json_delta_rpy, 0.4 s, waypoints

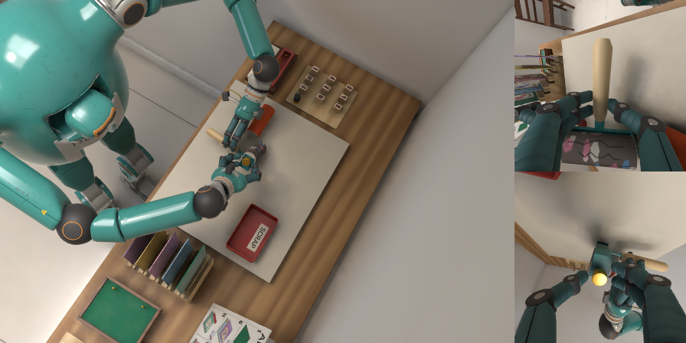R 466 222 133, -17 73 -66, -91 -38 -18, 32, tips 0 -25 145, 12 23 146, -12 24 146. L 387 257 76, 19 -71 -67, -14 66 -74, 15, tips 0 17 145, 12 -16 146, -12 -16 146. Base. Camera 740 -150 1412, -17 28 -94, 72 69 7

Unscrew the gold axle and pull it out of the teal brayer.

{"right": {"position": {"x": 0.2, "y": 1.6, "z": 1.9}, "rotation": {"roll": -12.4, "pitch": 22.6, "yaw": -26.5}, "thumb": {"thumb_x": 0.0, "thumb_y": 0.3, "thumb_z": -0.1}, "index": {"index_x": 0.0, "index_y": 0.4, "index_z": -0.2}, "middle": {"middle_x": 0.0, "middle_y": 0.2, "middle_z": -0.1}}, "left": {"position": {"x": 0.0, "y": 0.0, "z": 0.1}, "rotation": {"roll": -0.1, "pitch": 0.0, "yaw": 0.0}, "grip": 0.00, "thumb": {"thumb_x": 0.0, "thumb_y": -26.6, "thumb_z": -12.5}, "index": {"index_x": 0.0, "index_y": 23.2, "index_z": -11.5}, "middle": {"middle_x": 0.0, "middle_y": 24.0, "middle_z": -12.2}}}
